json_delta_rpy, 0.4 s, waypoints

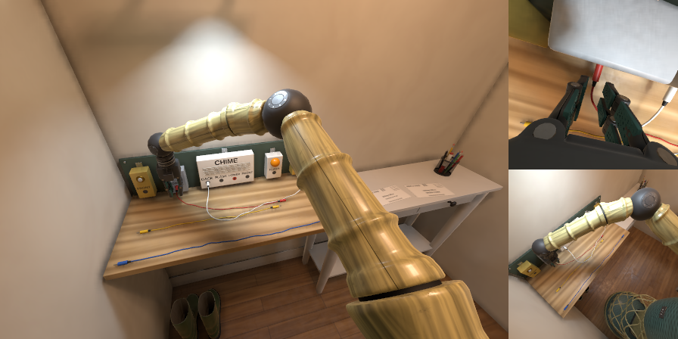R 868 139 73, 9 0 -100, -1 -100 0, 28. Camera 137 -22 637, 80 -21 -57, -25 -97 0

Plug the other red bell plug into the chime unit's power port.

{"arm": {"position": {"x": -30.5, "y": -78.7, "z": 28.8}, "rotation": {"roll": 0.0, "pitch": 0.2, "yaw": -11.5}, "grip": 0.60}}
